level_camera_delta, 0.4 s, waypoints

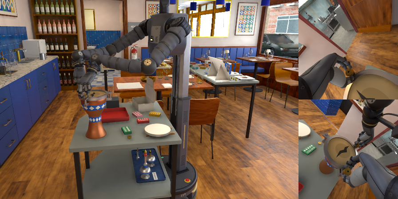R -422 371 1433, 0 100 1, 34 1 -94, 20, tips 17 30 124, 24 64 125, 6 65 125, -9 41 57, -21 40 52. L -369 370 1262, -1 100 0, 43 0 90, 22, tips 15 -28 124, 24 -65 125, 6 -65 125, -10 -41 57, -21 -41 52. Base. Camera 666, 0 30 95, 100 0 0

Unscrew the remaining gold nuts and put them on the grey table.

R500500499500525500506t499497500i500503500m500503500r500499501l500499501 L500499501499526499507t499503500i500497500m500495500r500501501l500501501 B500500500
